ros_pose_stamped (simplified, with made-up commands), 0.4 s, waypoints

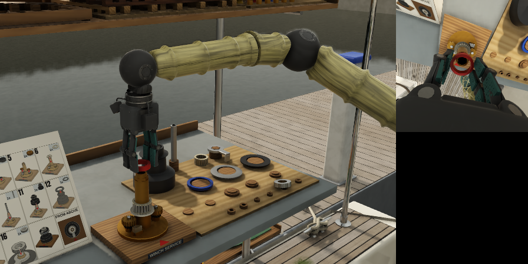R 806 169 221, 0 0 -100, -38 -93 0, 46. Camera 210 1055 684, 42 -84 -34, -89 -45 1
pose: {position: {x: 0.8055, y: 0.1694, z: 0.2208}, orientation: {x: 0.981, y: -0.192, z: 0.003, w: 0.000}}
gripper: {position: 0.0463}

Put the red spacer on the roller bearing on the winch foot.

pose: {position: {x: 0.8047, y: 0.1679, z: 0.1828}, orientation: {x: 0.981, y: -0.192, z: 0.003, w: 0.000}}
gripper: {position: 0.0427}
